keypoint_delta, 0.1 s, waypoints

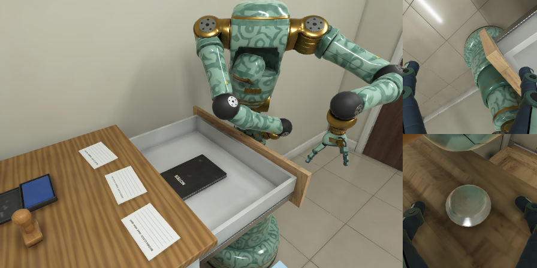R 155 556 789, -78 60 20, 41 72 -56, 78, tips 0 -45 95, 0 44 95. L 340 426 521, 0 100 0, -99 0 15, 83, tips 0 50 96, 0 -49 97. Camera 590, -1 53 85, 100 2 0

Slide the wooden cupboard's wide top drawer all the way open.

R508494500503505496497495504t500503501i500497501 L500500500500500500500500500
